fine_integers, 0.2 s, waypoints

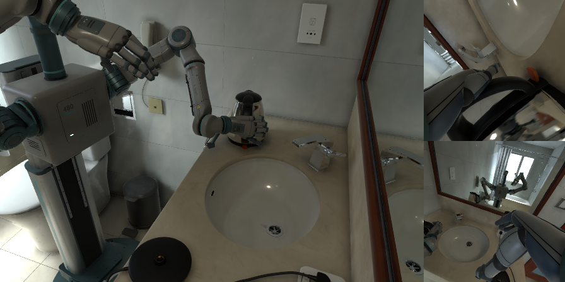R 474 -89 465, 5 45 -89, 98 17 14, 93, tips 15 -10 122, 21 103 119, 4 105 123, -13 105 119, -28 101 98. L 553 421 103, -2 98 -21, -100 -2 4, 0, tips 64 -96 80, 23 -83 109, 5 -87 115, -13 -81 110, -32 -73 96. Camera 944 -549 683, -43 73 -53, 86 51 0
47376,-8905,46487,-17896,-21912,-5783,9310,1483,-973,12204,2128,10339,11906,394,10507,12291,-1256,10537,11946,-2838,10149,9843,55322,42116,10343,-13664,13840,11400,0,6444,-9617,7962,2326,-8287,10899,482,-8702,11505,-1292,-8094,11005,-3211,-7253,9618

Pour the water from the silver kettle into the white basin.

47289,-8779,46509,-17861,-21987,-5733,9310,1481,-970,12204,2128,10337,11907,393,10506,12291,-1256,10535,11947,-2838,10148,9843,55230,42314,10317,-13665,13826,11422,0,6432,-9609,7979,2252,-6350,10274,485,-6490,10780,-1199,-6108,10365,-2941,-5717,9145
